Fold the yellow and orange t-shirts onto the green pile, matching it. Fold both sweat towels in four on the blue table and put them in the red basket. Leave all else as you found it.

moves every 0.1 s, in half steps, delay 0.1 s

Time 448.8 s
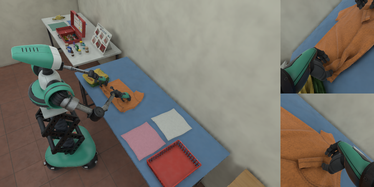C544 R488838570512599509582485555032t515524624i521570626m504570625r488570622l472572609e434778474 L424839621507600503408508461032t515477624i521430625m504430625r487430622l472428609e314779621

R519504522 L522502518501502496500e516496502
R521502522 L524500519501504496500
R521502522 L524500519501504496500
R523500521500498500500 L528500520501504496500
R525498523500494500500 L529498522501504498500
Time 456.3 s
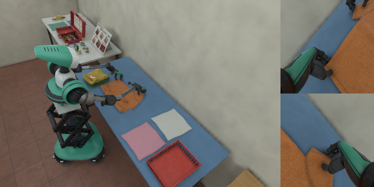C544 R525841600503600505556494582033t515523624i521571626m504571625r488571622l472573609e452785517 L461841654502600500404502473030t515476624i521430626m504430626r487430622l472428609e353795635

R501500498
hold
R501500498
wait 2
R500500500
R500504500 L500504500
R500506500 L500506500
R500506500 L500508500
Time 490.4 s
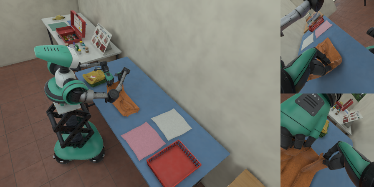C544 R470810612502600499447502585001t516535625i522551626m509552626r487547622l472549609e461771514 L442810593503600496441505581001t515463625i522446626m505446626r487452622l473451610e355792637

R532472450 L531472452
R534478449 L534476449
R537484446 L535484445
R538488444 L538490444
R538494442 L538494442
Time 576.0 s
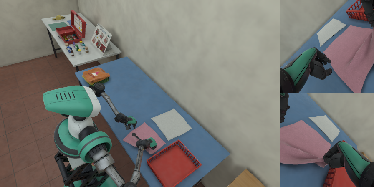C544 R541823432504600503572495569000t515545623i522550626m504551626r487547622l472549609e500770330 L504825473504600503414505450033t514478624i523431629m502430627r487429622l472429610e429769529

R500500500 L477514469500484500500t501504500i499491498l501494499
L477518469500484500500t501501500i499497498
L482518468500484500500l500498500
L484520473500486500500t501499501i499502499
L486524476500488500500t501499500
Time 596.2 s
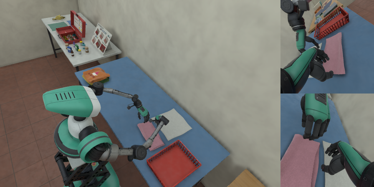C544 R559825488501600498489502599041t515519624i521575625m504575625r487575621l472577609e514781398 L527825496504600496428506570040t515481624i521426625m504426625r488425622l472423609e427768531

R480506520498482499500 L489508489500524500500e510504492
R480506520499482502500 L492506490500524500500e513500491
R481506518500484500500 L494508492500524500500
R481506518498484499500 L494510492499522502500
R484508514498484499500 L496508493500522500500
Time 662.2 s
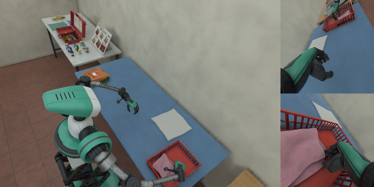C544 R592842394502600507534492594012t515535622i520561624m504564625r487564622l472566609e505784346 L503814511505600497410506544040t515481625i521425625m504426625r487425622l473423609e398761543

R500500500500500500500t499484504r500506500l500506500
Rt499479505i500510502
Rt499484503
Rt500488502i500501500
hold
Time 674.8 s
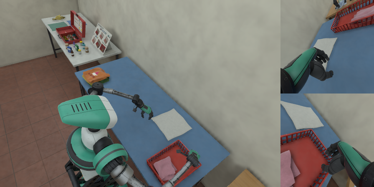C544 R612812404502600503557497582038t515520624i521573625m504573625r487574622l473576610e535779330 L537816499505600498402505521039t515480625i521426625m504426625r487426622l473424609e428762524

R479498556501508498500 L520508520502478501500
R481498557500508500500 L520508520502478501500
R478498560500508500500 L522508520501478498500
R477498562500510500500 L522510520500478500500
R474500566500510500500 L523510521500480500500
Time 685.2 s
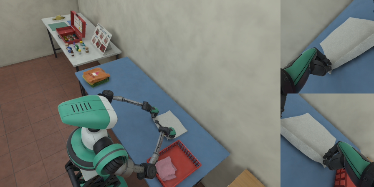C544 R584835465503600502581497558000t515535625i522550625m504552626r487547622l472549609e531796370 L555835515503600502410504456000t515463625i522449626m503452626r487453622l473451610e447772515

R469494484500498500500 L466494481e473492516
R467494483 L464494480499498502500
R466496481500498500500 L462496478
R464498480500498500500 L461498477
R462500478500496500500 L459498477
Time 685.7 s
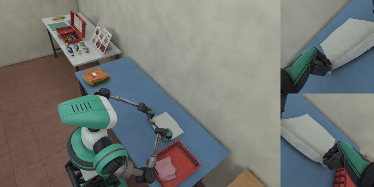C544 R576833461503600502580496559000t515535625i522550625m504552626r487547622l472549609e529799363 L546833510503600502411503455000t515463625i522449626m503452626r487453622l473451610e439771518

R461500477 L457498476
R459500477e496504468 L455500474
R459500475498498501500 L455500474500498500500
R459500475498496501500 L454500471
R457500474499496502500 L454498471e471494509
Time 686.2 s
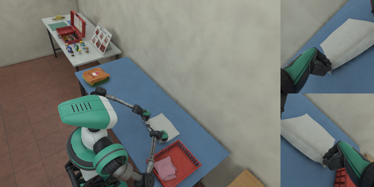C544 R566833455503600502579496561000t515535625i522550625m504552626r487547622l472549609e527800355 L535833503503600502411504454000t515463625i522449626m503452626r487453622l473451610e430772521

R456500472500496500500 L454500471
R456500472 L454500471
R457500474500498500500 L454500471
R459498475499498502500 L455500474
R460500473499498502500 L455500474499498502500
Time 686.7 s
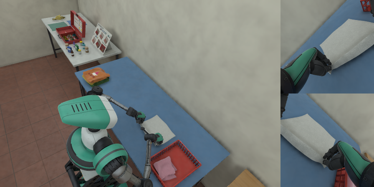C544 R554833448503600503577496563000t515535625i522550625m504552626r487547622l472549609e524801347 L523833496503600502411504454000t515463625i522449626m503452626r487453622l473451610e423771522

R460500473 L458500472
R462500473 L460500473
R463500476 L461500475
R465500476 L463502476
R464500478 L464502478e483494502
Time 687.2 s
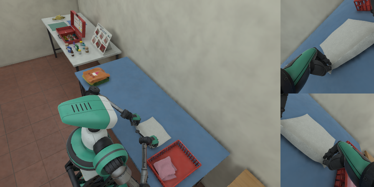C544 R545834442503600503577496564000t515535625i522550625m504552626r487547622l472549609e521802340 L512833489503600501412503453000t515463625i522449626m503452626r487453622l473451610e417772523

R466502479 L466500479
R469502477 L468500479502500501500
R471502478 L471502478
R470500480 L470500480
R472500480 L472500482
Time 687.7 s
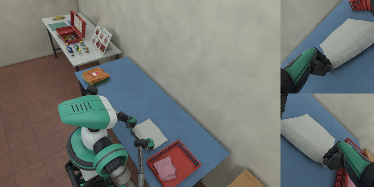C544 R536834436503600502577496564000t515535625i522550625m504552626r487547622l472549609e518801334 L504834483503600502412503453000t515463625i522449626m503452626r487453622l473451610e413771523

R474500483 L474500483
R482500489 L483502487
hold
L500500500
hold
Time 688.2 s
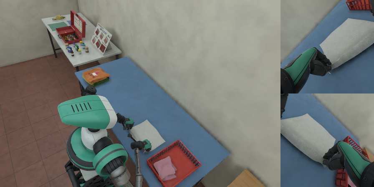C544 R532834433503600502577496564000t515535625i522550625m504552626r487547622l472549609e517801332 L500834481503600502412503453000t515463625i522449626m503452626r487453622l473451610e411772523

hold
hold
R504490501500498500500e512492501 L503490503
R510480503 L507480504498502499500
R513474506500496500500 L511476507
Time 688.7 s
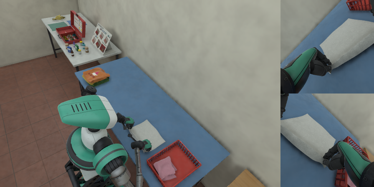C544 R533832434503600502576496564000t515535625i522550625m504552626r487547622l472549609e518800332 L501832481503600502411503454000t515463625i522449626m503452626r487453622l473451610e411771523

R513476507 L513478507
R514478508 L514478510501502498500
R516480510500498500500 L516478510
R518480511 L517480513
R521480514 L521480514
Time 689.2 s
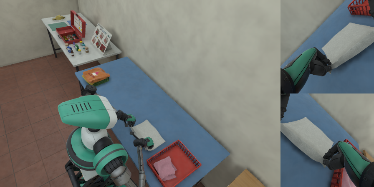C544 R537827436503600502575496566000t515535625i522550625m504552626r487547622l472549609e521799335 L505827484504600501411504455000t515463625i522449626m503452626r487453622l473451610e412769524

R527480515 L525480517
R528482518 L528482520e518488503
R528488520 L530486520
R532492521 L530492520
R534496521 L532496521
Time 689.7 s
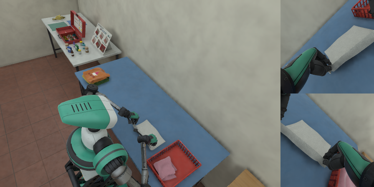C544 R544823441502600502575497566000t515535625i522550625m504552626r487547622l472549609e524799341 L512823488503600501411504455000t515463625i522449626m503452626r487453622l473451610e416767524

R535496524 L534496521
R533498523 L535498524
R533498523 L535500524
R534504521 L533504523
R534510521 L531508523
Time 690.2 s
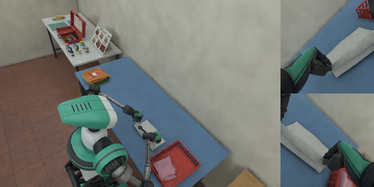C544 R553823447502600502575497566000t515535625i522550625m504552626r487547622l472549609e527799347 L521823495503600501411503455000t515463625i522449626m503452626r487453622l473451610e421768524

R532514521 L532514521
R530516520 L530518520
R526520519 L526520519e519502497
R525520517 L525520517
R521520514 L523520514
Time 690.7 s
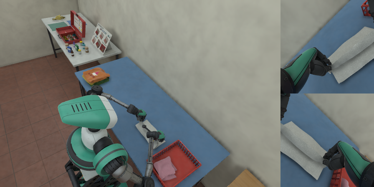C544 R560828452502600502575497566000t515535625i522550625m504552626r487547622l472549609e527800352 L529828500503600501411504455000t515463625i522449626m503452626r487453622l473451610e426769523

R520522511 L520522511
R518524511 L515522512
R516524510 L514522510
R512522509 L512522509
R510522509 L512522509
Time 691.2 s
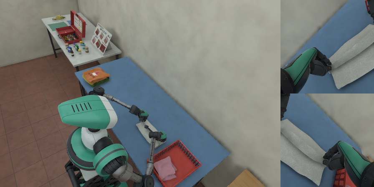C544 R564834455502600502575497566000t515535625i522550625m504552626r487547622l472549609e527800355 L532833502503600501411504455000t515463625i522449626m503452626r487453622l473451610e429771521

R511522507 L511522507
R509520506 L509520504
R505512503 L505514503
hold
hold
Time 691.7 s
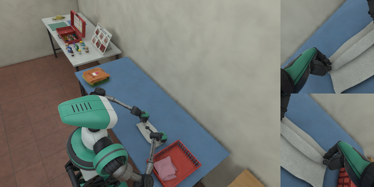C544 R566838456502600502575497566000t515535625i522550625m504552626r487547622l472549609e526801356 L534838503503600501411504455000t515463625i522449626m503452626r487453622l473451610e431773520

hold
R499494498 L498494499
R497488497 L496488499
R495486497 L495484497
R495488497 L493488496
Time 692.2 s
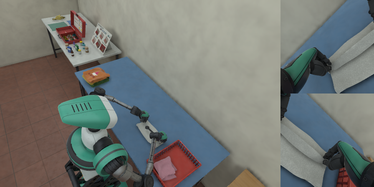C544 R565836456503600503575496566000t515535625i522550625m504552626r487547622l472549609e527801356 L534836503504600501411504455000t515463625i522449626m503452626r487453622l473451610e430773521

R493492494e503494495 L493492496
R493498494e502496492 L493498496
R493504494e500498494 L493504494
R493508496 L493508494
hold
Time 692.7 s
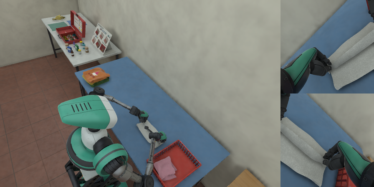C544 R564836454503600503575496566000t515535625i522550625m504552626r487547622l472549609e527800354 L532836502504600502411504455000t515463625i522449626m503452626r487453622l473451610e429773521

L498502499
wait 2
R501500498500502500500t505541478m501488493l500501501 Lt505460478i497522489
Rt503527488i498489495m500498497r499508501l497508502 Lt503474488i498511495m501501497r499492501l498493501
R498500499t500499498i499513500m498516500r499520502l497519502 Lt500503498i500486501m500485500r499480502l497480502
Rt499479500i500530501m498527501r499528500l500530500 Lt500524500i500472500m500466502r500471501l500468500
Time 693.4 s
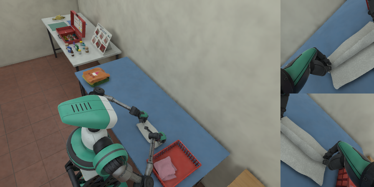C544 R564836454503600503576496565003t515537624i521554626m505557625r486556623l469558611e526801354 L532836502504600501411504455000t515461624i522444626m503447625r486444623l471443611e429773521

Rt500473500i500525500m499522500r500524499l501524499 Lt499530501i499477499m501472500r500475499
Ri500519499m500515499r501514498l503514498 Lt500522500i499482498r501486498
Rt500492500i500507499m500506499r501507499l502506499 Lt500507500i500493499r501493498l501495499
Ri500503499 Li500497500
Lr500499500
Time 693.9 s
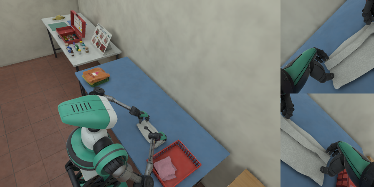C544 R563836454503600502576496565055t515511624i521582626m504581625r487581622l472583610e526801354 L532836502504600501411504455054t515488624i521418625m504419625r488419621l472417610e429773521

Rt500501500
hold
hold
hold
L501498498499498502500
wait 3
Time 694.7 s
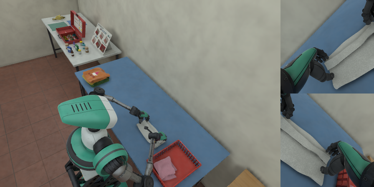C544 R563836454503600503576496565055t515512624i521582625m504582625r487582622l472584610e526801354 L532836501503600501411503454054t515488625i521418625m504419625r487418622l473416610e429773521

R498498499 L498500499
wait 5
L500498500502500501500
hold
hold
L501500498
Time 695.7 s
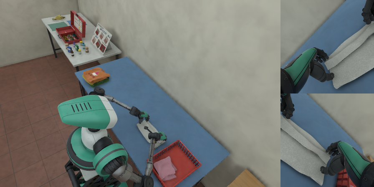C544 R563836454503600502576496565055t515512624i521582625m504582625r487582622l472584610e526801354 L532836501502600502411503454054t515488625i521418625m504419625r487418622l473416610e429773521

hold
hold
hold
R503502505 L504502501
R506506508 L509506504
R508508510 L513508506498502499500
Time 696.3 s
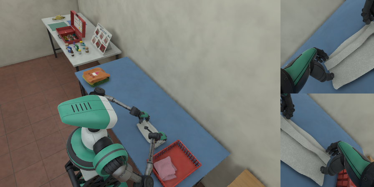C544 R564836455503600503576496565055t515512624i521582625m504582625r487582622l472584610e526801355 L532836502502600502411503454054t515488625i521418625m504419625r487418622l473416610e430773520

R510510509498500499500 L513510506
R510512509 L511512505
R508512508 L509512506501500498500
R511508507 L510508509
R514504508 L512504509
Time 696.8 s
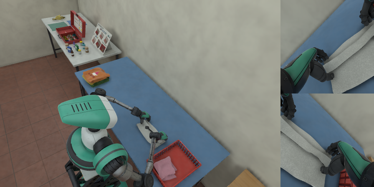C544 R567839457503600502576497565055t515512624i521582625m504582625r487582622l472584610e526801358 L536839504503600501411503455054t515488625i521418625m504419625r487418622l473416610e432774519

R516500510 L516502510
R517500513 L520500511
R519498513 L520498511e517492498
R520496511 L519496513
R519494513 L519494513
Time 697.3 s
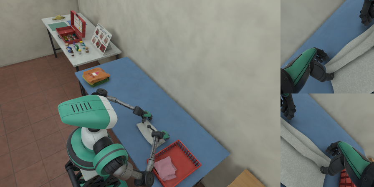C544 R571839460503600502576497565055t515512624i521582625m504582625r487582622l472584610e528800362 L540839506503600501411504455054t515488625i521418625m504419625r487418622l473416610e436773519

R519494513 L519494513
R521494514 L521494514
R521494514 L521494514
R521496514 L521496514
R521496514 L521496516
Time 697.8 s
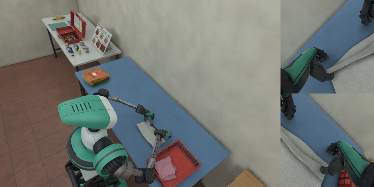C544 R576838464502600502576497565055t515512624i521582625m504582625r487582622l472584610e529798366 L545838510503600501411503455054t515488625i521418625m504419625r487418622l473416610e440773518

R521498514501500498500 L521496514
R521496516 L521496514
R521496516 L521496514
R521496514 L521496514
R521494514 L521494514
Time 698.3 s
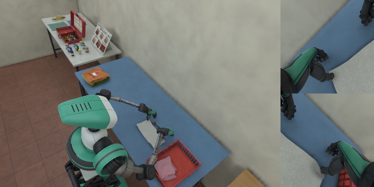C544 R582837468503600502576497565055t515512624i521582625m504582625r487582622l472584610e530796372 L551838514503600501411503455054t515488625i521418625m504419625r487418622l473416610e444773516

R521492514 L521492514
R520490511 L518492511
R514490508 L514492510
R509490506 L511490507
R507486506 L507486504
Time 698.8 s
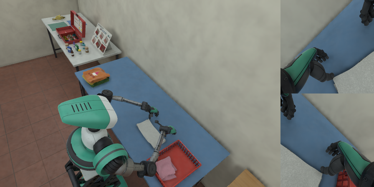C544 R586835470503600502576496565055t515512624i521582625m504582625r487582622l472584610e532794376 L555836516503600501411504455054t515488625i521418625m504419625r487418622l473416610e448772514

R507486504 L505484505
R505484503 L503484503
R504482501 L503482503
R502480501 L504480501
R502480501 L501478502e503484505
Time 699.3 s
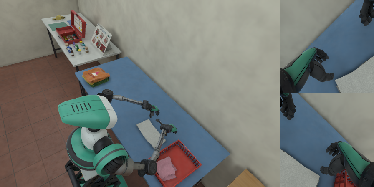C544 R587831471503600502576496565055t515512624i521582625m504582625r487582622l472584610e532792377 L556831517503600502411504455054t515488625i521418625m504419625r487418622l473416610e448771514

R502480501 L500480500
R500486500
L500496500
hold
hold
R499496498500494500500t500503500i500497500m500497500r500497500l500498500 L493496496500506500500t500497500i500503500m500502500r500503500l500501500
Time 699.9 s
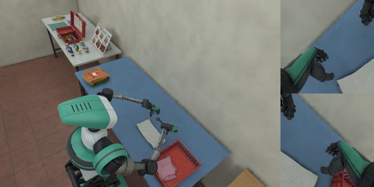C544 R588829471503600502576496565055t515512624i521582625m504582625r487582622l472584610e533792377 L557829518503600502411504455054t515488625i521418625m504419625r487418622l473416610e448769515

R497494497500488500500t500505500i500495500m500495500r500495500l500496500 L486492492500510500500t500495500i500505500m500505500r500505500l500503500
R495492497500486500500i500495500 L480488489499514502500i500505500
R492492498500486500500t500509499i500495500l500497500 L480488489499514502500t501491499i500505500m500502500l500503500
R495492497499486502500t500501500i500499500m500499500l500499500 L482488489500514500500t500499500i500501500l500500499
R495492497499486502500t500507499i500496500m500497500l500499500 L482490489498514499500l500502500
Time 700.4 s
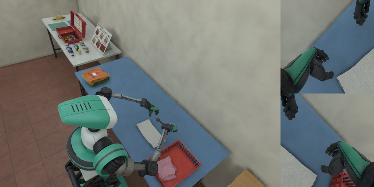C544 R586827471503600502569496573041t515520624i521575625m504577625r487577622l472579610e534791375 L553827515503600501407503464041t515480624i521425625m504424625r487423622l473420610e444768518

R495492497500486500500t500497500i500501500m500499500 L483492487498516501500l500501500
R492492498500486500500e509492488 L481492487499516502500
R492492498500486500500m500501500 L481490485500516500500
R492492498500484500500m500501500 L481490487500516500500
R493492496499484502500 L481490485499518502500
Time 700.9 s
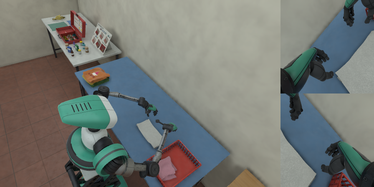C544 R585825470502600502558497582043t515518624i521576625m504576625r487577622l472579610e536790372 L548824512503600501402503478044t515483625i521424625m504423625r487423622l473421609e439767520

R492494498499484502500 L479490484499518502500
R492494498499482502500 L480492482499520502500
R490496497500482500500 L480494482498520499500
R490496497500482500500 L480496480498520499500
R488498499499480502500 L478496480499520502500
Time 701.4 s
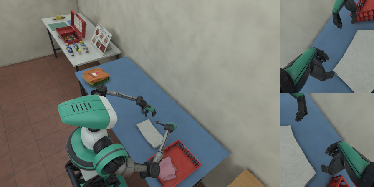C544 R583824470501600502546497589044t515517624i521576625m504576625r487577622l472579610e536789371 L543823508503600500400503493044t515483625i521424625m504423625r487423622l473421609e434766522

R490498499499478502500 L479498478499522502500
R490498499498476499500 L477500477499524502500
R487498501498474499500 L478500475499526502500e486492505
R485498502500472500500 L476500473499528502500e488492505
R482498504500472500500 L479500470500528500500e491496504
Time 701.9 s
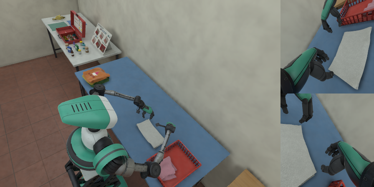C544 R580824470501600501526499596044t515517624i521576625m504576625r487577622l472579610e537788372 L538822502501600500401501514044t515483625i521424625m504423625r487423622l473421609e430764523

R482500504499472502500 L478502467500528500500
R481498508499472502500 L480500468499530502500
R481500508500472500500 L482500468499530502500
R480500507498472499500 L484502467498528501500
R480500507498472499500 L484502467498528501500
